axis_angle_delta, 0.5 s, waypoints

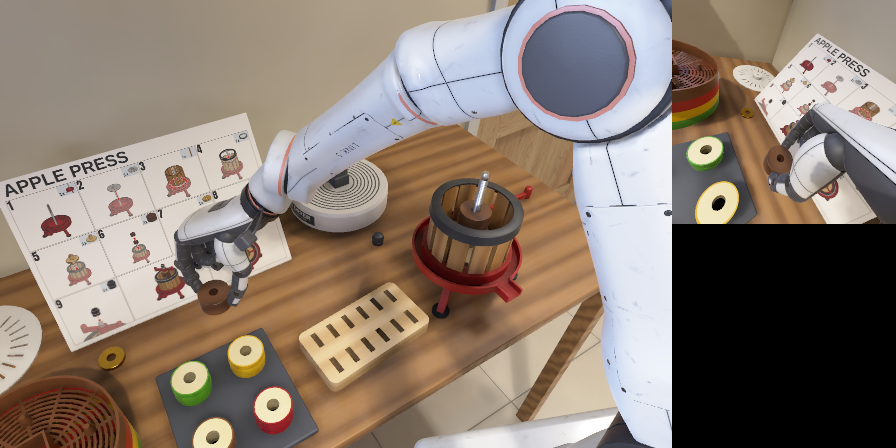R 484 445 87, -15 10 -98, 50 87 1, 27, tips 21 32 176, 21 100 178, 9 62 92, -14 58 83, -30 58 75. Base. Camera -38 317 711, 72 -11 -69, -15 -99 0

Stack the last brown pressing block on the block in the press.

position: 1.0 -12.8 7.2; rotation: -0.77 0.64 0.00 0.8; gripper: 1.3; thumb: 0.1 1.9 -0.4; index: 0.2 -1.8 -0.4; middle: 0.0 0.2 -0.4; ring: -0.1 0.2 -0.3; little: 0.0 0.1 -0.2
base: 0.0 0.0 0.0
